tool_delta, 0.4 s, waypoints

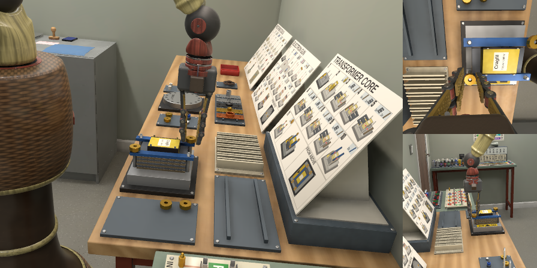R 9 396 881, -1 100 -1, -100 -1 0, 25. Base. Camera 498, 4 41 91, 100 -9 0

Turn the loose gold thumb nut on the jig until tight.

R496500500500498544490 B500500501
